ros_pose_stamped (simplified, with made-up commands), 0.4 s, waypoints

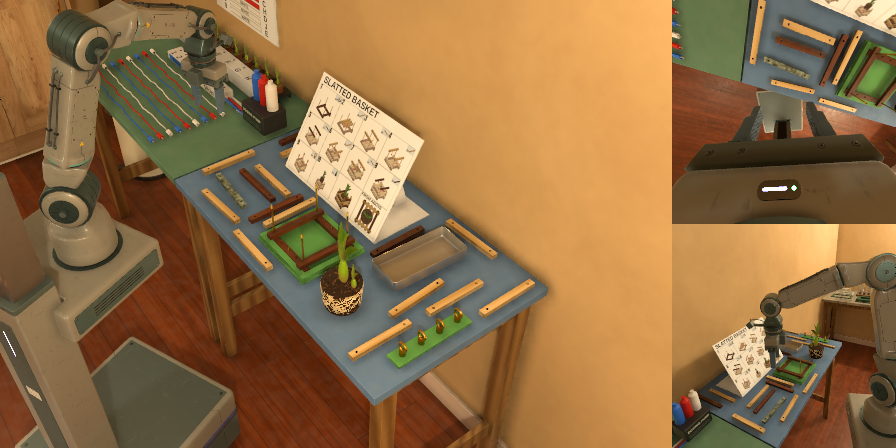R 477 -69 298, 0 0 -100, 0 -100 0, 62. Base. Camera -698 -1194 1298, 63 40 -66, 53 -85 -2
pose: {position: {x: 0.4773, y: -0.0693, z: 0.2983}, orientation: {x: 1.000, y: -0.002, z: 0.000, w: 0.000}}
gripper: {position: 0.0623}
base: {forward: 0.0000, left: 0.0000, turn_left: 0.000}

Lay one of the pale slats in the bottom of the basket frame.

pose: {position: {x: 0.4807, y: -0.1827, z: 0.1988}, orientation: {x: 0.995, y: -0.096, z: -0.002, w: -0.001}}
gripper: {position: 0.0273}
